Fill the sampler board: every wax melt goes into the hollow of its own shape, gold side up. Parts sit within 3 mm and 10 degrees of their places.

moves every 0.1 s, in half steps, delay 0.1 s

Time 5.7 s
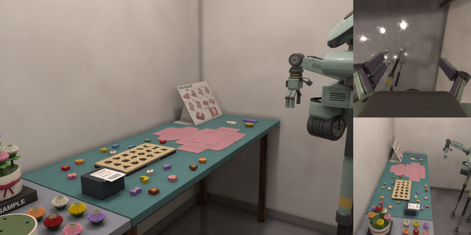C512 R657578676500600500562500578120e720546618

hold
B502499500
B509498501
B518495502
B528492503
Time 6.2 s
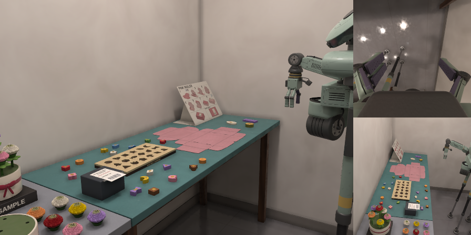C512 R656578677500600500562500578120e719546619

B537490504
B545488505
B552486505
B558484506
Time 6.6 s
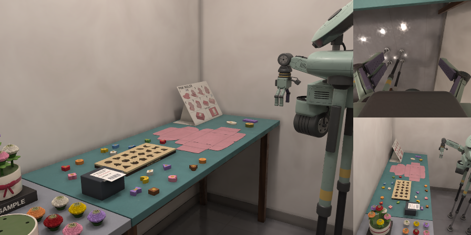C512 R644578690500600500561500579120e710546631

B564482507
B567481507
B571480507
B570481507
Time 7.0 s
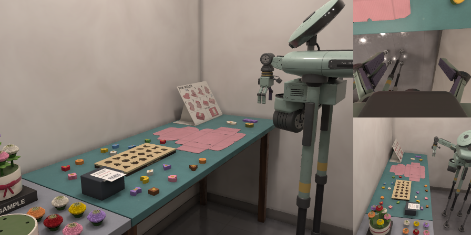C512 R625578711500600500560500580120e692546652

B572481508
B569481508
B567481507
B563482507
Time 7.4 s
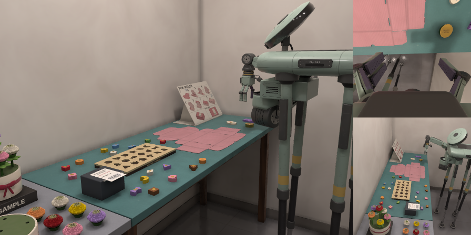C512 R604578734500600500558500582120e672546676

B557485506
B553486506
B544488504
B537490504
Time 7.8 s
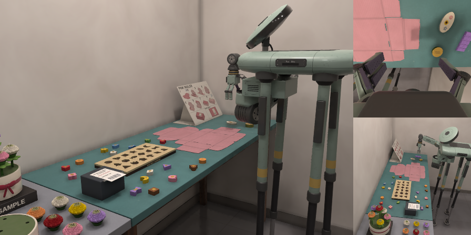C512 R586578751500600500556500583120e654546696

B528492503
B519495502
B509497501
hold
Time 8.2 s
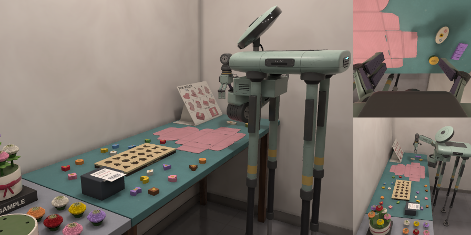C512 R578578760500600500556500583120e645546706

hold
hold
hold
R492500490500500500460
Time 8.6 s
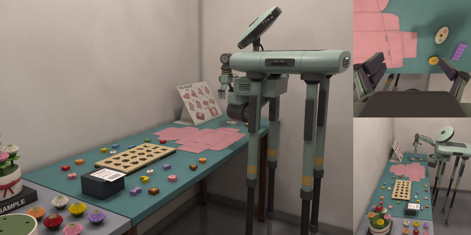C512 R578578759500600500556500583120e645546707

R485500474500498500460
R467500449500498500460
R454500427500496500460e500486490
R442500405500496500460e498482490
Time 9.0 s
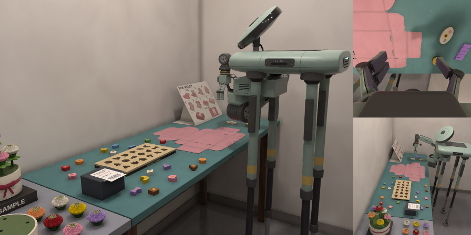C512 R573578752500600500555500583106e645546706

R438500389498494500460e494490500
R436500383498492500460e490494510
R439500381498490500462e484496518
R443500379498490500500e478490520
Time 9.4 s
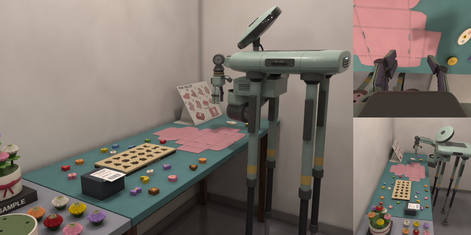C512 R561578730501600501551499586070e644543706

R445500377498490502500e469490525
R449500377498488502500e459494537
R451500375498486500500e441504559
R455500375498484500500e425498562
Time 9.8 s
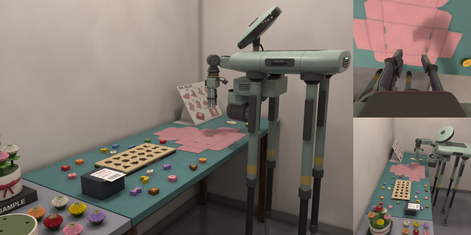C512 R550578705500600501544499590045e638541711

R455500375496484500500e409492564
R459500371496484500500e389486564
R461506371496484502500e369484559
R463516371498484502500e349482553
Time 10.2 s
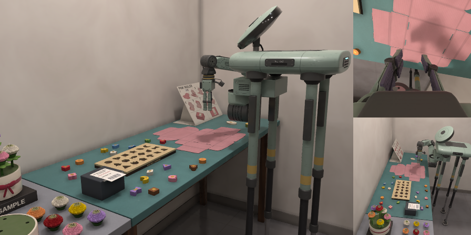C512 R542578679501600501534499594045e620539723

R465530371498484500500e319486542
R469546371498486500500e297496528
R471556375496488500500e290502506
R473562373496490502500e282504477
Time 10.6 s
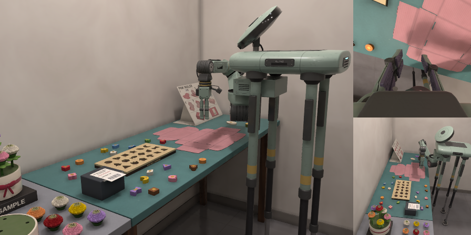C512 R535585654500600502524498597045e585535731

R475564371496490500500e303488444
R479566374498490500500e322482416
R481564376498492502500e330492398
R481564382498494502500e330528394
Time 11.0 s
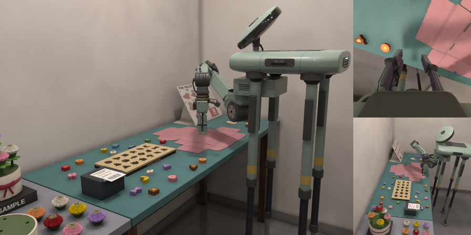C512 R531599629501600501518498598045e545532720

R482566386496496502500e332568388
R488566404496496502500e356594399
R491560434e400596426
R497548462e441574455
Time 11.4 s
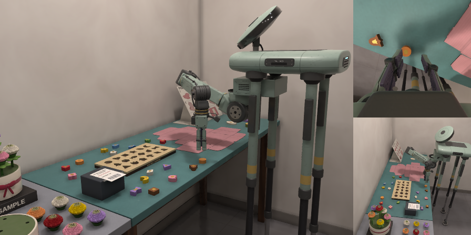C512 R528612608501600501515499599045e512542698

R498532484e474540479
R498516494
R498506500
R500502500
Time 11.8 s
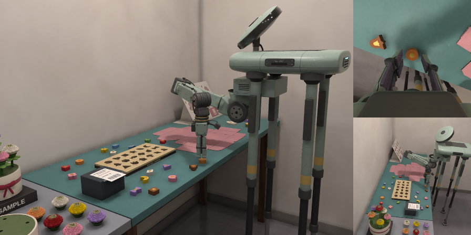C512 R528617605500600500515500599045e504552692

hold
hold
hold
R502518500
R502534502
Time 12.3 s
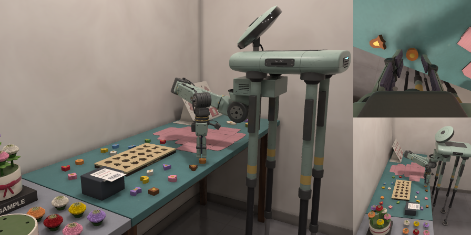C512 R528618605500600500515500599045e504552692

R502536502
R500524500500500500484
R500512500
hold
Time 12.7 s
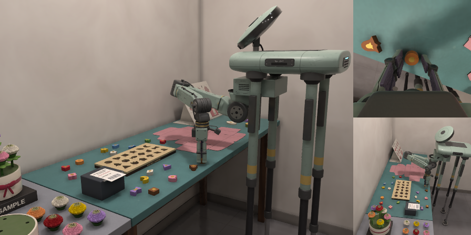C512 R528624605500600500515500599043e503555692

hold
hold
hold
R500498500500500500495
R500488500
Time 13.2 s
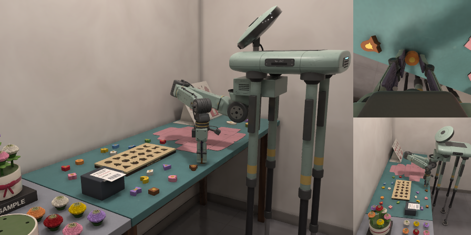C512 R528624605500600500515500599033e503555692

R500474500
R494452500
R480438500
R454438497
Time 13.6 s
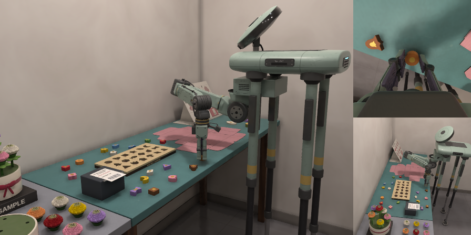C512 R528619605500600500515501599033e504553692

R428452494502498498500
R398474492
R378490491500498500500e494512496
R366498491500498502500e490514492
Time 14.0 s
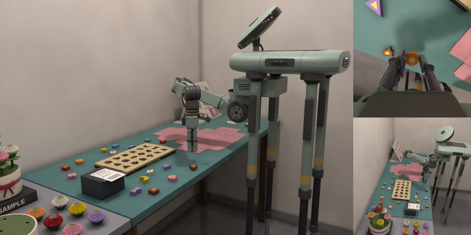C512 R514609604501600500514500599033e505552694

R362500491500496504500e486514484
R364502489500496504500e483514474
R364502491500496502500e481512468
R362502491500496502500e479512462
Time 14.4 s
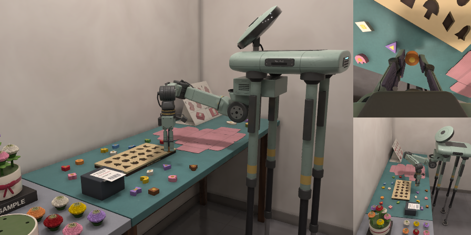C512 R487609602501600500512500599033e502556690

R360502491500496504500e475512449
R364502489500496504500e475512443
R362500489500496504500e473510431
R364502489500496502500e476510423
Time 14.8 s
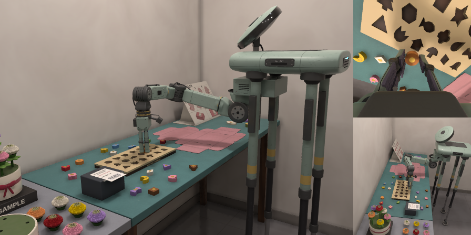C512 R459609600501600500509500600033e498558681

R362502489e478510412
R370504491500498504500e480510404
R386508492e486512402
R416520494e492518422
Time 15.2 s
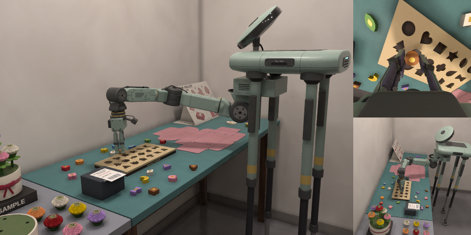C512 R432609598502600500507500600033e493561662

R442532495500498504500e495518444
R472532497
R490522498
R498512498
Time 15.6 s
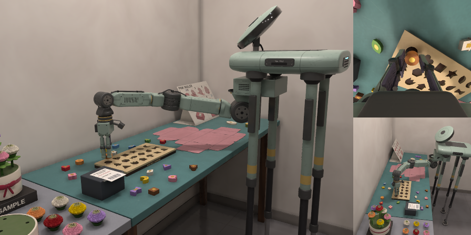C512 R419614597501600499506501600033e492564650

hold
hold
hold
R500504500
R500508500
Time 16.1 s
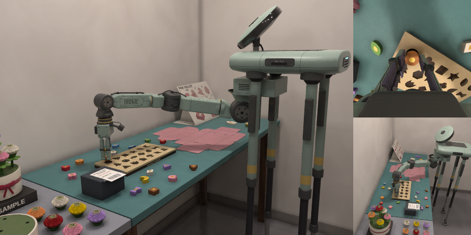C512 R419616597500600500506500600033e492565650

R500510500
R500512500
R500514500
R500514500
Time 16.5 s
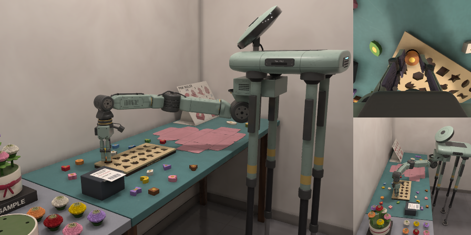C512 R419618597500600500506500600033e491566651

R500508500
hold
hold
R500504500
R502506500502500500510
